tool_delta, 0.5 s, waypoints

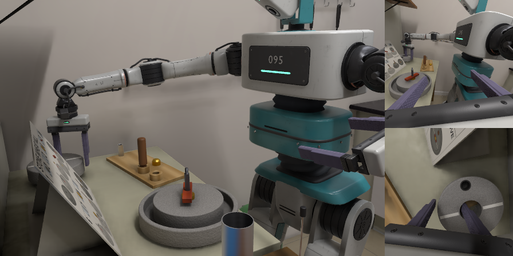R -422 419 1091, 0 100 0, -99 0 -12, 77. L 278 212 658, -36 17 92, 87 -30 40, 128. Base. Camera 476, -1 27 96, 100 3 0

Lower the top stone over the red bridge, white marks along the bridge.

R500499500500500500476 L500500500 B500500500
